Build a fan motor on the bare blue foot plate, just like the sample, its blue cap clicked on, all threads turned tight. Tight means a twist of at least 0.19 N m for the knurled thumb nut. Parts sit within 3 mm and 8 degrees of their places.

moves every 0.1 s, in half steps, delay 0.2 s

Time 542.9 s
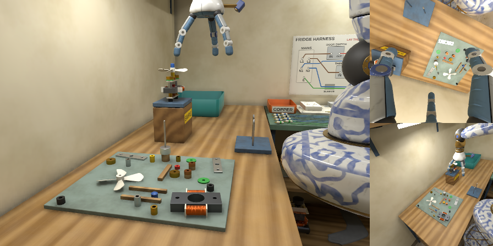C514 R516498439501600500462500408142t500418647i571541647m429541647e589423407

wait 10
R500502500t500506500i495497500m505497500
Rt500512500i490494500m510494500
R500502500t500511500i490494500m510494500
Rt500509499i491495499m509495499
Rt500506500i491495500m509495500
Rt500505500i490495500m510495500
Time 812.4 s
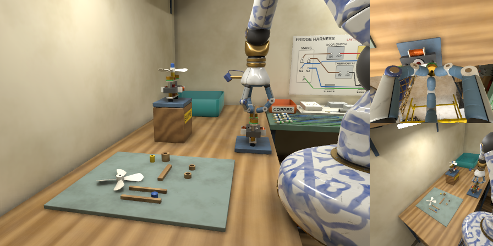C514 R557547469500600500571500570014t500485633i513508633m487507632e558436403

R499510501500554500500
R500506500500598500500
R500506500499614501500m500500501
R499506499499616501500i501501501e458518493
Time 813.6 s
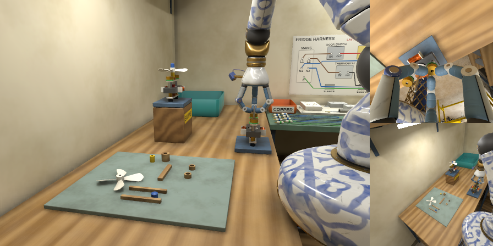C514 R557547469500600500594500535016t500484633i514508633m486507633e554438402

R500510500499444501500
R500514500500496500500
R500510500500556500500
R500506500499598501500i500501501
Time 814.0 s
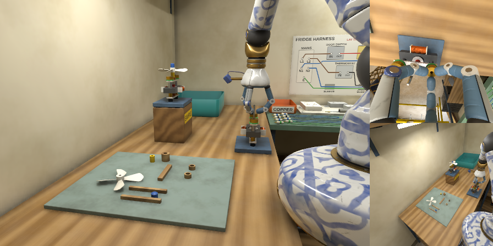C514 R557548469500600500560500580014t500485632i514507632m487507632e559436403

R500506500499614501500m500500501
R499506499500614500500t500499501i499502501
R499506499500616500500m499500502
R499506499500602500500t500499502i499502502
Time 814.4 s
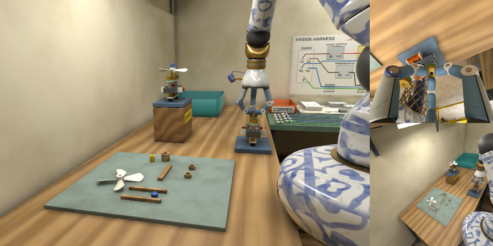C514 R558548469500600500597500522013t500485632i514506632m487507632e554438403

R499506499500558500500
R499506499500520500500i500502502
Rt500498502
Ri500503502m498500502
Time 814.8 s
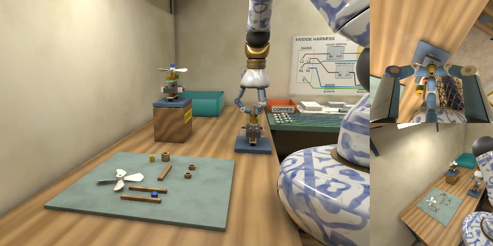C514 R558548469500600501594500467013t500486632i513507632m488508632e548440401

R499504499499486499500
R500496497499444499500
R500490497500406500500m497501502
R501492499500390500500m499501501
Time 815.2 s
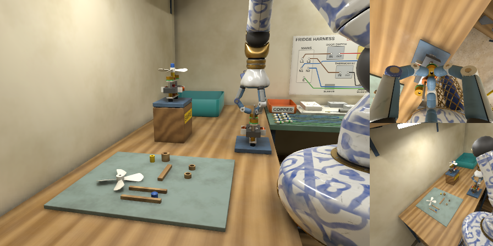C514 R557548469500600500597500475013t500485633i513508633m487507632e548440401

R501496501500388500500t500500499i501499499m500500499
R500500503500388500500t500501499m501500499
R500504500500402500500i500498499
R500512500500444500500
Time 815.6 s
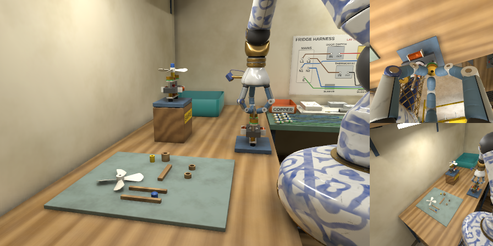C514 R558547469500600500584500555016t500484633i513509633m486508633e556437402

R500514500500498500500
R500510500500556500500
R500510500499596501500
R500508500499612501500i500501501
